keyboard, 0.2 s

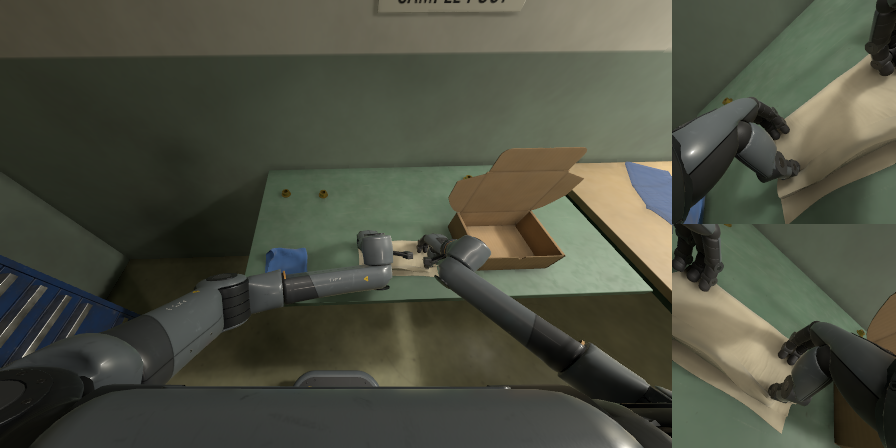R 301 667 378, -1 100 -2, -3 2 100, 42, tips 17 18 124, 26 76 125, 6 76 125, -15 76 121. L 116 666 392, 0 100 -2, 2 -2 -100, 46, tips 17 -16 124, 26 -78 125, 6 -80 124, -15 -77 121. Base. Head 0 52. Camera 685, 0 79 62, 100 0 0

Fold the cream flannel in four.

R> f1 s4 z7 thumb 0 -3 0 index 0 3 0 middle 0 2 0 ring 0 2 0 L> f1 s5 z10 thumb 0 3 0 index 0 -3 0 middle 0 -4 0 ring 0 -3 0
